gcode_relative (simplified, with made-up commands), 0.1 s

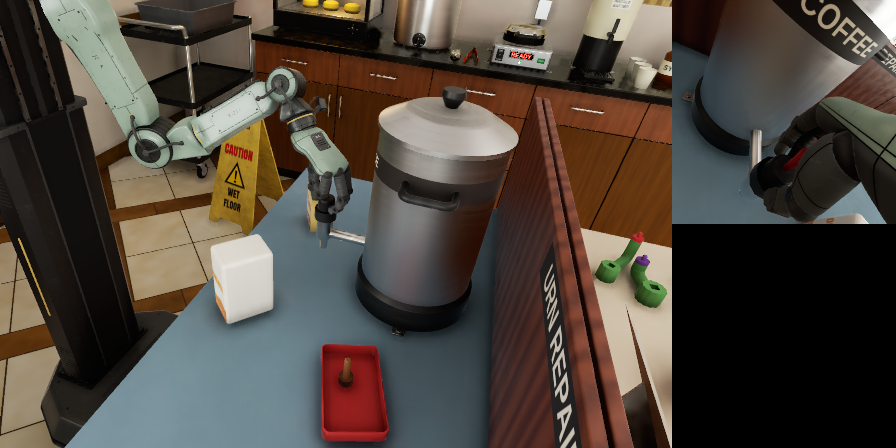R 623 88 196, -1 0 -100, 91 -41 -1, 43, tips 19 25 149, 31 86 150, 8 88 149, -13 50 70. Camera 902 -739 726, -24 79 -56, 94 34 7

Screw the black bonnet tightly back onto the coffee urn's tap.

G91 G1 X0.0 Y0.0 Z0.0 A0.1 B0.1 C8.1 S44.1
M100 (ring) 0.0 0.3 2.0
